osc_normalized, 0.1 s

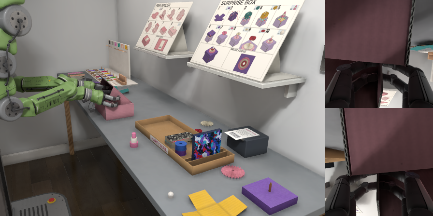R 520 -89 97, 96 -6 -29, 9 99 9, 0, tips 19 -8 130, 18 6 130, -18 6 131, -18 -8 130. L 520 111 98, 96 6 -29, -8 99 -8, 3, tips 18 12 131, 18 -7 130, -18 -9 131, -18 10 131. Base. Camera 93 -1421 533, 43 84 -33, 89 -45 1

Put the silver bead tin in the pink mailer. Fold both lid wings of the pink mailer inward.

[0.000, 0.000, 0.000, 0.000, 0.000, 0.000, 1.00, 0.000, 0.000, 0.000, 0.000, 0.000, 0.000, 0.000, 0.000, 0.000, 0.000, 0.000, 0.000, -0.067, 0.000, 0.008, 0.029, 0.017, -0.030, 0.70, -0.003, 0.038, 0.007, 0.000, -0.023, 0.005, 0.000, -0.022, -0.002, 0.000, 0.029, -0.001, 0.000, 0.000, 0.000]
